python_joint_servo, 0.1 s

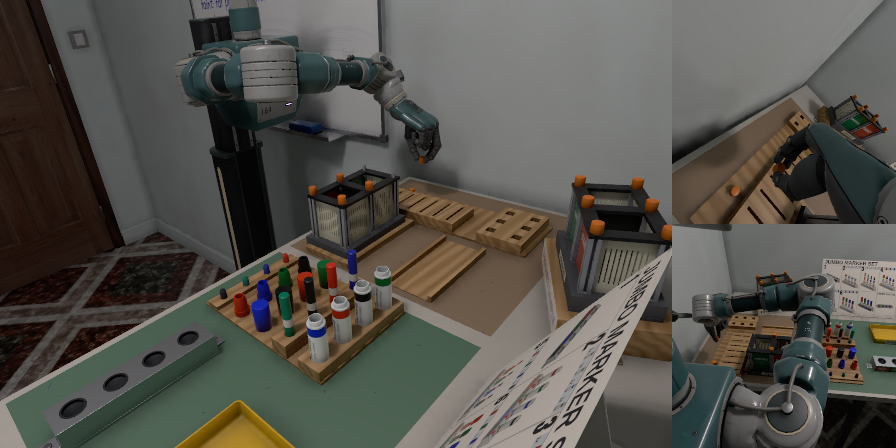R joints 98 12 -99 110 56 -76 88, 478 146 123, 1 1 -100, 96 28 1, 9, tips 15 35 124, 24 58 126, 6 59 126, -10 41 59, -21 40 54. Torso joints 648. Base. Camera 1055 -724 490, -64 62 -46, 72 69 -8
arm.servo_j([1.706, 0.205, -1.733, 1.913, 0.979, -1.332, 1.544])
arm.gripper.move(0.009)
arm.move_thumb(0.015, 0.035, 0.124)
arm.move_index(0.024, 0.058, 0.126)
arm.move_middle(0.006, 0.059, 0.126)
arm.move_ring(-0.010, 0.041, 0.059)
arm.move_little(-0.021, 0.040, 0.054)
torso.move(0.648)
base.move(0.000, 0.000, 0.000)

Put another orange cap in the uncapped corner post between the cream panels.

arm.servo_j([1.751, 0.350, -1.689, 1.980, 1.058, -1.278, 1.371])
arm.gripper.move(0.000)
arm.move_thumb(0.016, 0.041, 0.123)
arm.move_index(0.023, 0.055, 0.125)
arm.move_middle(0.006, 0.055, 0.124)
arm.move_little(-0.021, 0.041, 0.053)
base.move(0.000, 0.000, -0.001)
